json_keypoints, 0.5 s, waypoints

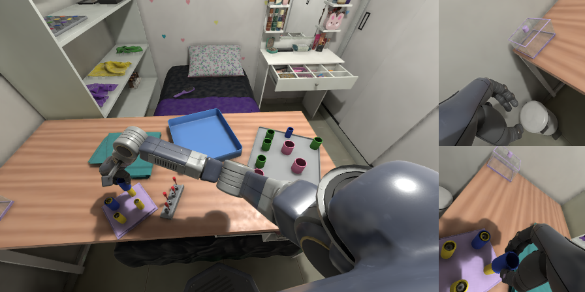R 536 141 119, -1 0 -100, 58 82 0, 25, tips 16 26 124, 24 66 125, 7 65 125, -10 43 56, -22 41 51. L 342 495 166, 0 0 -100, -61 -80 0, 29, tips 14 -25 124, 24 -69 125, 6 -69 125, -10 -40 66, -21 -39 60. Base. Head -26 49. Camera 104 -33 665, 59 -29 -75, -44 -90 0
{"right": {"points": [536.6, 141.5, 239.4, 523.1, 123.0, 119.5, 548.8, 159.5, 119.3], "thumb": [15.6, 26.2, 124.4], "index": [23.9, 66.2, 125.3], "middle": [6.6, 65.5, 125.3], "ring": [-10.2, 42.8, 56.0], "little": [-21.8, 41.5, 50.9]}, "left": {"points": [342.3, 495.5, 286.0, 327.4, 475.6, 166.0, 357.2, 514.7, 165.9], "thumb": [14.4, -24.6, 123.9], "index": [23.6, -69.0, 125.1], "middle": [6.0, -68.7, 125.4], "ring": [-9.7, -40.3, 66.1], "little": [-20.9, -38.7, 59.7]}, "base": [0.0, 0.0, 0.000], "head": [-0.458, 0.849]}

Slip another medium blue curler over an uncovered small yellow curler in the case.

{"right": {"points": [537.0, 140.3, 199.8, 527.3, 129.4, 79.8, 544.1, 153.2, 79.8], "thumb": [16.7, 34.8, 122.4], "index": [23.0, 60.5, 123.8], "middle": [6.5, 62.6, 124.4], "ring": [-10.6, 42.4, 56.3], "little": [-21.5, 41.5, 51.0]}, "left": {"points": [342.3, 495.3, 286.1, 327.4, 475.5, 166.1, 357.2, 514.5, 166.0], "thumb": [14.4, -24.8, 123.9], "middle": [6.0, -68.8, 125.4], "ring": [-9.7, -40.3, 65.8], "little": [-20.7, -38.6, 59.6]}, "base": [0.0, 0.1, 0.000]}
